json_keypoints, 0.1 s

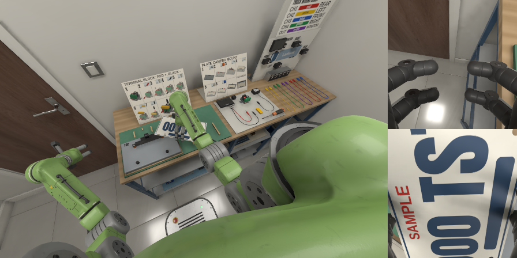R 554 -147 100, 1 -1 -100, -81 58 -2, 126, tips 18 -82 142, 18 80 143, -18 81 143, -18 -82 142. L 603 419 141, 70 10 -71, 15 -99 0, 30, tips 18 23 131, 18 -23 131, -18 -23 131, -18 23 131. Base. Camera 100 -27 777, 52 -22 -82, -39 -92 0
{"right": {"points": [552.9, -145.6, 220.0, 613.4, -189.9, 101.2, 494.8, -104.6, 98.8], "thumb": [18.5, -81.7, 141.8], "index": [18.4, 80.4, 142.6], "middle": [-18.4, 80.6, 142.6], "ring": [-18.4, -81.6, 142.0]}, "left": {"points": [519.1, 406.4, 226.3, 606.6, 394.2, 141.4, 599.1, 443.5, 141.2], "thumb": [18.4, 22.8, 130.6], "index": [18.4, -23.0, 130.5], "middle": [-18.4, -23.0, 130.7], "ring": [-18.4, 22.9, 130.9]}, "base": [0.0, 0.0, 0.000]}

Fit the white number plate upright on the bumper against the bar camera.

{"right": {"points": [539.6, -108.5, 219.9, 607.7, -142.7, 101.9, 478.4, -74.8, 98.0], "thumb": [18.5, -51.2, 149.7], "index": [18.4, 35.4, 150.6], "middle": [-18.4, 32.8, 151.5], "ring": [-18.4, -34.8, 151.2]}, "left": {"points": [519.0, 406.5, 226.2, 606.6, 394.3, 141.4, 599.1, 443.6, 141.2], "thumb": [18.4, 22.7, 130.6], "index": [18.4, -23.5, 131.0], "middle": [-18.4, -22.5, 131.2], "ring": [-18.4, 22.7, 131.1]}}
